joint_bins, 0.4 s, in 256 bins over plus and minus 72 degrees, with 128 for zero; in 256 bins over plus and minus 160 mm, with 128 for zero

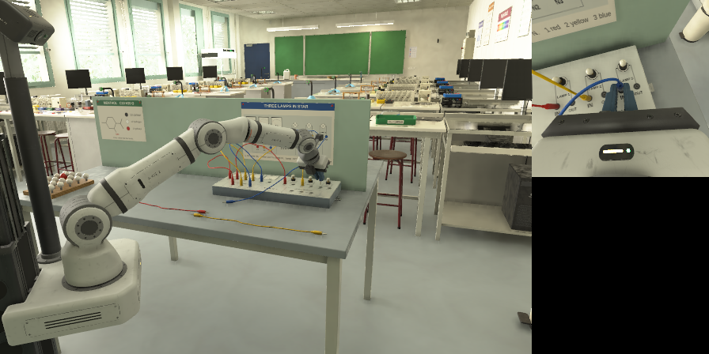R joints -16 58 48 26 40 -40, 866 294 89, 49 43 -76, 66 -75 0, 11. Torso joints 432. Base. Camera 260 -1012 525, 27 92 -29, 96 -29 -3

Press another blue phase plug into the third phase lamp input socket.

128 129 128 129 127 127 1 128 128 128 128
